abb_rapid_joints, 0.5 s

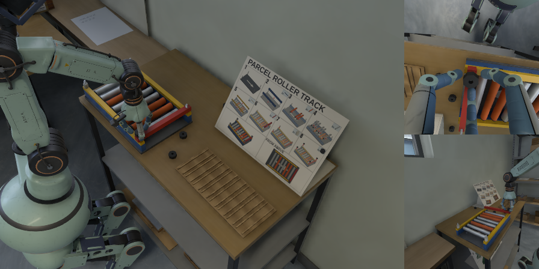R joints 3 -20 130 1 57 -88, 273 -13 98, -1 0 -100, 9 100 0, 40, tips 0 -28 146, 24 14 146, -24 14 147. Torso joints 89. Base. Camera 83 -930 1108, 28 60 -75, 90 -43 0
MoveAbsJ [2.9,-19.5,130.0,0.7,57.2,-88.1], vmax, fine, tool0;
g_MoveTo 40.1;
Set_thumb [0.0,-28.1,146.3];
Set_index [24.5,14.0,146.2];
Set_middle [-24.4,13.7,146.5];
Set_torso [88.6];
Set_base [0.0,0.0,0.0];

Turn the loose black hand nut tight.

MoveAbsJ [2.6,-20.2,130.4,0.7,57.0,-155.0], vmax, fine, tool0;
g_MoveTo 39.9;
Set_thumb [0.0,-27.3,146.4];
Set_index [25.4,13.8,146.5];
Set_middle [-24.5,13.7,146.5];
